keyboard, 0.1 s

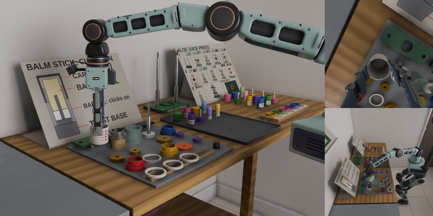R -186 342 1062, -1 100 0, -6 0 100, 54. Base. Camera 441, 0 26 97, 100 -1 0

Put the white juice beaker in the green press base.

> r2 x6
